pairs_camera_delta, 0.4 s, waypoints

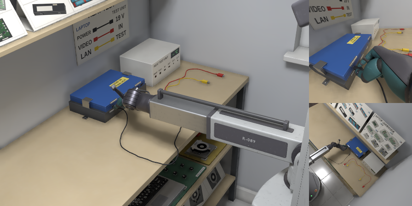R -166 14 1964, -61 46 64, 45 -46 76, 0, tips 15 38 121, 16 58 121, 7 33 70, -8 29 64, -17 31 56. Base. Camera 1074, -2 -86 -51

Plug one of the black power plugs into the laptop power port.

position x=-6 y=+1 z=+1 rotation rx=+8.5 ry=+2.4 rz=-4.7 thumb thumb_x=+6 thumb_y=+31 thumb_z=-18 index index_x=+7 index_y=-33 index_z=-17 middle middle_x=+0 middle_y=+0 middle_z=+0 ring ring_x=+0 ring_y=+0 ring_z=-1 little little_x=+0 little_y=+0 little_z=+1 | base forward=+0 left=+0 turn_left=+0.0
